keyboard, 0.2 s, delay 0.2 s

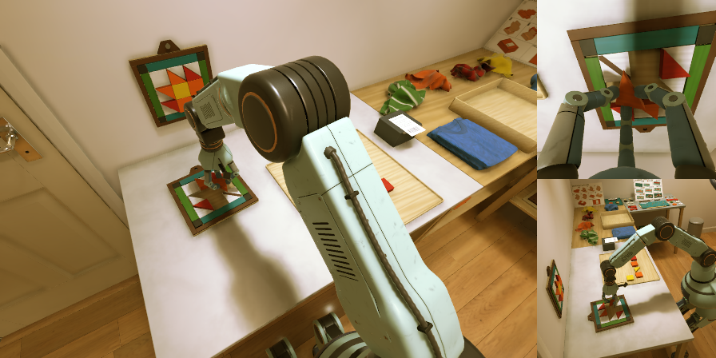R -149 595 492, 1 100 0, -100 1 3, 22, tips 0 -19 145, 17 10 146, -16 9 145. Base. Camera 664, 0 77 64, 100 0 0

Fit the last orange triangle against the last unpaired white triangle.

> a17 f10 s3 q5 x15
